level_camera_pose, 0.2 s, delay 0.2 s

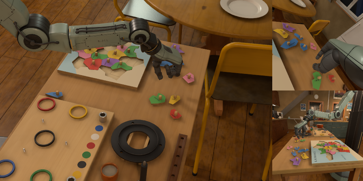R 154 946 1100, -1 100 0, 97 1 23, 9, tips 19 36 149, 21 77 151, 8 52 90, -14 49 79. Base. Camera 1019, 3 68 73, 100 -4 0
R538736525499600500597501523009t500500500i500500500m500500500r500500500 B500500500

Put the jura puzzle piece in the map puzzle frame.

R548739511500600500591500541009r500500499
